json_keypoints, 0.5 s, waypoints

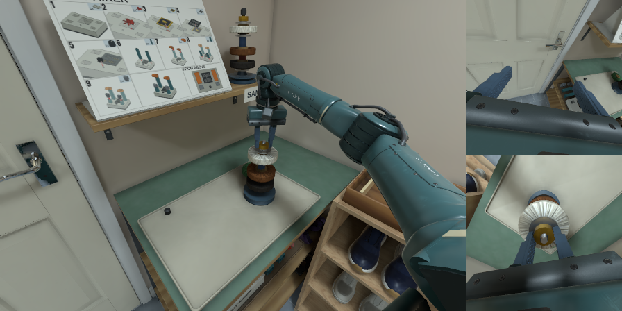R 590 -391 228, 1 1 -100, 37 93 1, 33. L 355 430 428, 86 -16 -48, -16 -99 5, 110. Base. Head -27 32. Camera 109 -40 552, 76 -38 -53, -45 -89 0
{"right": {"points": [589.2, -391.9, 348.0, 580.1, -415.7, 227.8, 599.7, -366.5, 228.2]}, "left": {"points": [250.8, 449.4, 484.9, 344.4, 365.8, 431.3, 364.6, 494.0, 424.3]}, "base": [0.0, 0.0, 0.000], "head": [-0.464, 0.563]}

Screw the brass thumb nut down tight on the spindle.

{"right": {"points": [588.8, -391.8, 348.6, 581.6, -397.3, 228.5, 597.9, -385.7, 228.7]}, "left": {"points": [250.9, 449.1, 485.2, 344.5, 365.5, 431.6, 364.6, 493.7, 424.5]}, "base": [0.1, -0.1, 0.000]}
